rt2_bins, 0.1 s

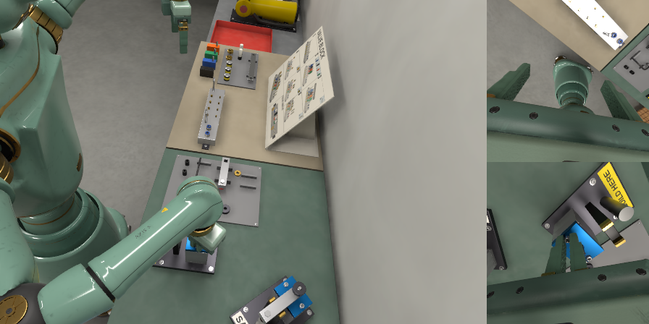R 482 -341 967, 1 7 -100, -72 69 4, 8. L 466 240 1147, 0 0 -100, 17 -98 0, 110. Base. Camera 447 -652 1653, 20 61 -76, 98 -16 13

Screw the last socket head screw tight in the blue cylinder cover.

0 128 128 128 128 128 128 214 128 128 128 128 128 128 0 128 128 128
